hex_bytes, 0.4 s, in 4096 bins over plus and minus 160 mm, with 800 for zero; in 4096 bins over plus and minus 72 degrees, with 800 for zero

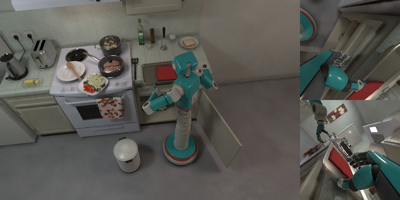R 271 1383 1371, -64 76 0, -76 -64 1, 37, tips 10 7 82, 14 55 83, 3 54 83, -8 55 80, -18 56 72. L -33 1434 1273, -10 0 100, 0 -100 0, 44, tips 10 -4 82, 14 -58 82, 3 -58 83, -8 -58 80, -18 -60 72. Camera 2346, -4 79 61, 100 5 0

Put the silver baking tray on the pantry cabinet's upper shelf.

7B37D99AF7F88047F0686800800800800800800800800800800800800800800800822800A0B8028078004E4800800800800800800800800800800800800800800800
